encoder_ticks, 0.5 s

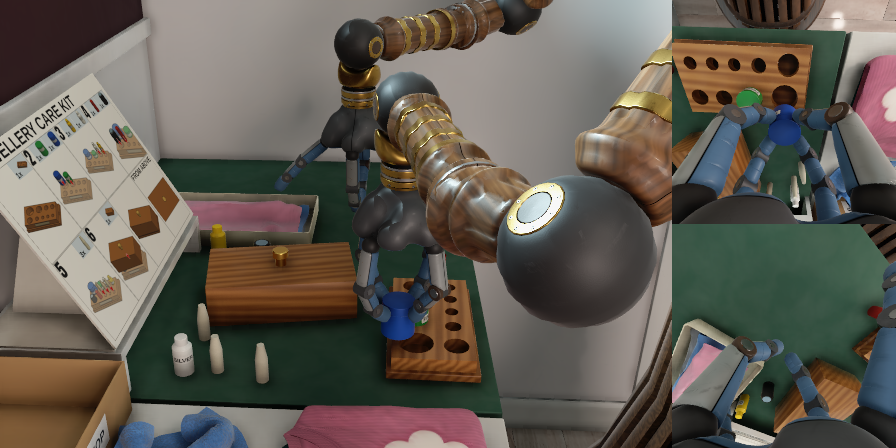R joints 74 52 -109 116 48 -92 -33, 516 -277 100, 0 0 -100, 15 99 0, 10, tips 0 -15 179, 146 0 157, 0 15 179, -146 0 157. L joints 48 53 -113 121 47 -92 35, 451 73 102, 0 0 -100, -71 70 -1, 40, tips 0 30 179, 29 0 179, -1 -29 179, -31 0 178. Torso joints 503. Base. Camera 491 952 652, 5 -90 -44, -100 -5 -1
2891,2641,806,3371,2595,998,1671,10,0,-15,179,146,0,157,0,15,179,-146,0,157,2597,2654,761,3421,2585,1006,2442,40,0,30,179,29,0,179,-1,-29,179,-31,0,178,503,0,0,2048

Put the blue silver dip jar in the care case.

2891,2641,806,3371,2595,998,1670,10,0,-15,179,146,0,157,0,15,179,-146,0,157,2612,2643,722,3438,2560,1005,2463,26,0,17,172,8,0,168,0,-8,168,-12,0,169,503,0,0,2048
